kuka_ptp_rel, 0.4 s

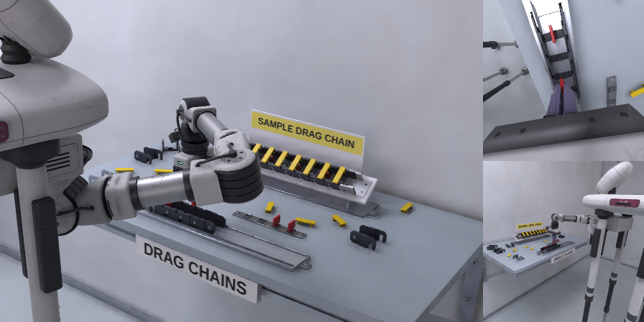R joints 51 102 -81 120 -76 92 -32, 646 75 936, 1 0 -100, 98 20 0, 4. Torso joints 580. Base. Camera -379 -1183 1674, 64 68 -37, 74 -67 4

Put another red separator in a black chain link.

PTP_REL {A1 -0.16, A2 -1.63, A3 -2.98, A4 0.73, A5 -2.88, A6 -1.85, A7 0.27}
GRIP(0.0)
